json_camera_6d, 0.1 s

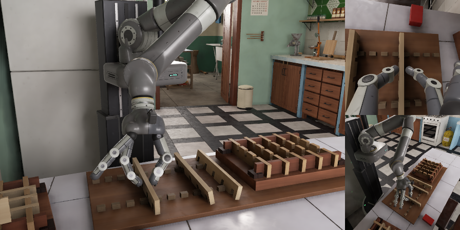R -69 159 804, 5 98 -20, -96 0 -27, 15, tips 0 -21 176, 30 125 157, 0 18 178, -30 124 157. Base. Camera 415, 0 -97 -26
{"arm": {"position": [-0.069, 0.159, 0.804], "rotation": [0.269, -0.204, -0.941, -0.962, -0.004, -0.274], "gripper": 0.015, "thumb": [0.000, -0.021, 0.176], "index": [0.030, 0.125, 0.157], "middle": [0.000, 0.018, 0.178], "ring": [-0.030, 0.124, 0.157]}, "base": [0.000, 0.000, 0.000]}

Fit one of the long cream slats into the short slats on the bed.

{"arm": {"position": [-0.069, 0.159, 0.804], "rotation": [0.269, -0.204, -0.941, -0.962, -0.004, -0.274], "gripper": 0.016, "thumb": [0.000, -0.020, 0.176], "index": [0.030, 0.125, 0.157], "middle": [0.000, 0.018, 0.178], "ring": [-0.030, 0.124, 0.158]}, "base": [0.000, 0.000, 0.000]}
